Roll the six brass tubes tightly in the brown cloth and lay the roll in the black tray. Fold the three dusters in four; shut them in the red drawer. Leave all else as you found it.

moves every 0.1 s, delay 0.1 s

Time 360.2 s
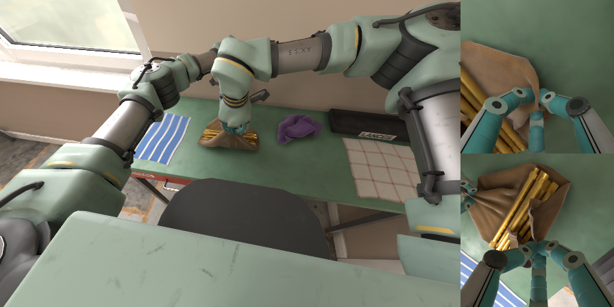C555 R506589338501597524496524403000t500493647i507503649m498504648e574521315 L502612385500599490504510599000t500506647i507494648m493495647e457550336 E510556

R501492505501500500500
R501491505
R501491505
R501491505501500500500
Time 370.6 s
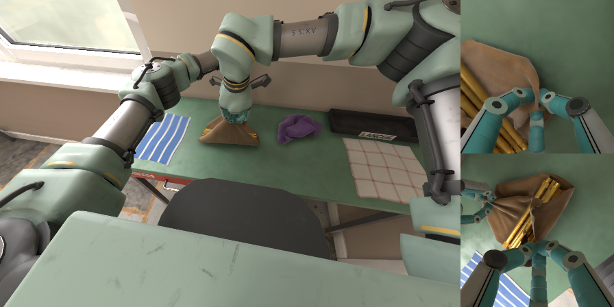C555 R506582344501597526496526403000t500493647i507503649m498504648e574517314 L502612384500599489504511599000t500506647i507494648m493495647e457550336 E510556

R501495502 L500490493495500500500
R500495502 L500489492494500501500
R500495502 L499489491494500501500
R500495502 L499489491493500501500
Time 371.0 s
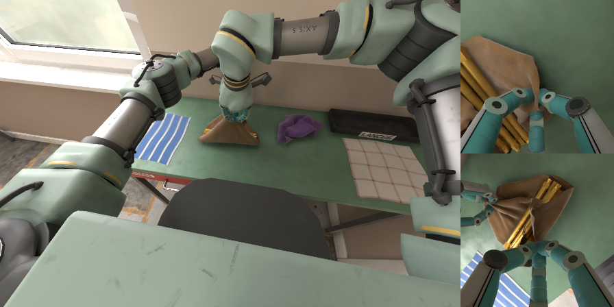C555 R507582345501597526496526403000t500493647i507503649m498504648e574516314 L502610383500599485504515599000t500506647i507494648m493495647e459548336 E510556

R500494502 L499488491493500500500
R500494502 L500488491494500500500
R500494502 L500489490494500500500
R501495502 L499490489494500501500
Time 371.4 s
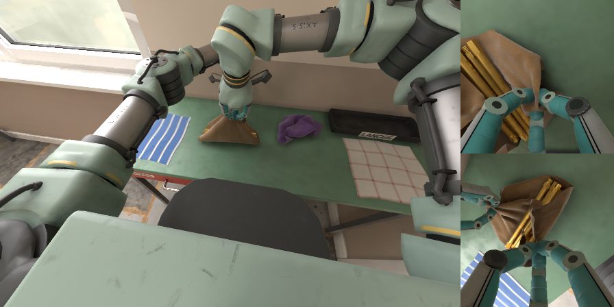C555 R506580346501597526496526403000t500493647i507503649m498504648e573516313 L502606381499597477504523597000t500506647i507494648m493495647e462546336 E510556

R501494502 L499491488494500501500
R501494501 L499491488494500501500
R501494501 L499492488495500500500
R500494501 L498492487495500500500
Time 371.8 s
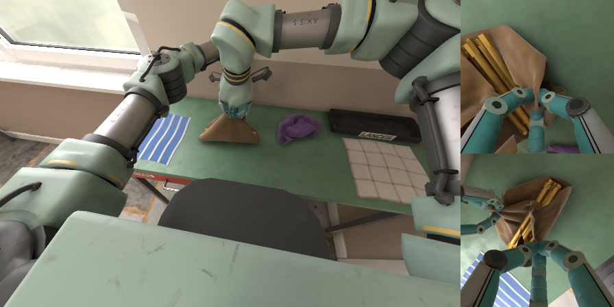C555 R507579347501597526496526403000t500493647i507503649m498504648e573515313 L502604378499596471504529596000t500506647i507494648m493495647e463545335 E510556

R500494501 L498493487495500500500
R500493501 L498493487495500500500
R500493501 L498493486494500500500
R501493501 L498494486495500501500
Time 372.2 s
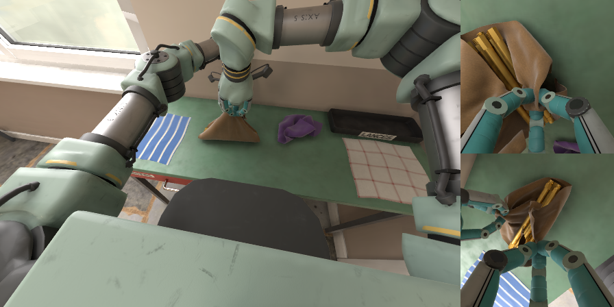C555 R507578348501597526496526403000t500493647i507503649m498504648e573514313 L501602375499594466504534594000t500506647i507494648m493495647e463544335 E510556

R501494501 L498494486495500501500
R501495500 L499495488496500501500
R501495500 L499495490496500500500
L500497492
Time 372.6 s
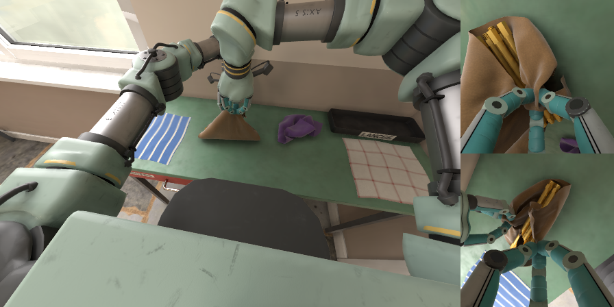C555 R507576348501597526496526403000t500493647i507503649m498504648e573513313 L501601371498592461504539592000t500506647i507494648m493495647e461543336 E510556

hold
R500498499
hold
L499498497
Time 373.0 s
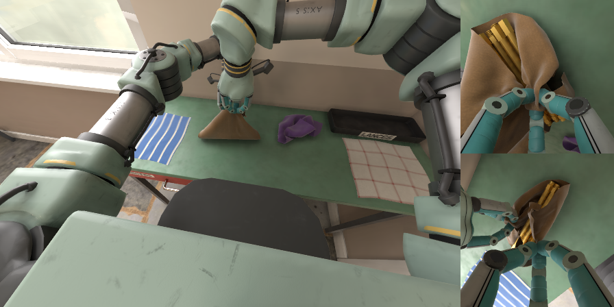C555 R507576348501597526496526403000t500493647i507503649m498504648e573513313 L501600370498591459504541591000t500506647i507494648m493495647e461543336 E510556

hold
hold
hold
hold
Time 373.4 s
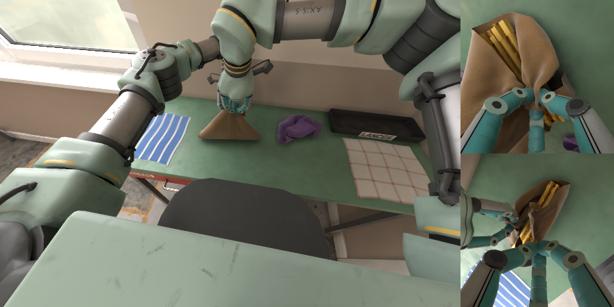C555 R507576349501597526496526403000t500493647i507503649m498504648e573513313 L501600370498591459504541591000t500506647i507494648m493495647e461543336 E510556

hold
hold
hold
hold
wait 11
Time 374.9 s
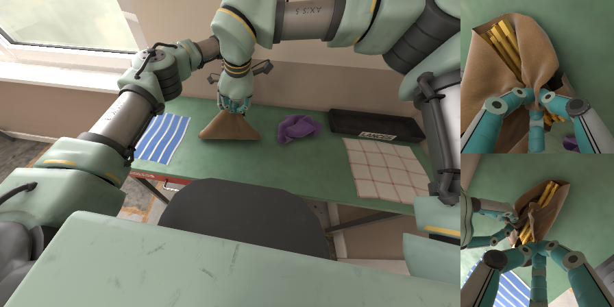C555 R507576349501597526496526403000t500493647i507503649m498504648e573513313 L501600370498591459504541591000t500506647i507494648m493495647e461543336 E510556

hold
hold
hold
hold
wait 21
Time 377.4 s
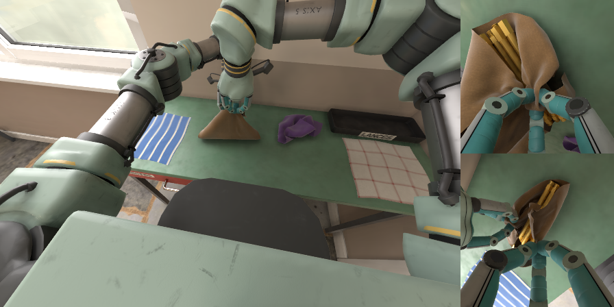C555 R507576349501597526496526403000t500493647i507503649m498504648e573513313 L501600370498591459504541591000t500506647i507494648m493495647e461543336 E510556

hold
hold
hold
hold
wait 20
